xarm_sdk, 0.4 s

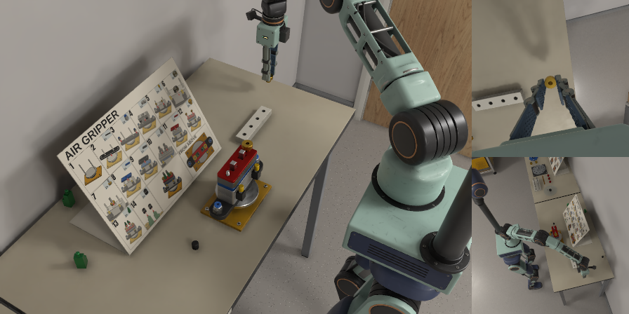R 553 -398 79, 0 0 -100, 5 -100 0, 25. Base. Camera -3 801 1054, 34 -61 -72, -87 -50 1
arm.set_servo_cartesian([552.6, -398.1, 79.5, 179.8, -0.2, 3.0])
arm.set_gripper_position(153)
base.move(0.0, 0.0, 0.0)

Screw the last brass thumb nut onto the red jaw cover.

arm.set_servo_cartesian([533.2, -329.1, 174.7, 180.0, 0.1, 31.8])
arm.set_gripper_position(105)
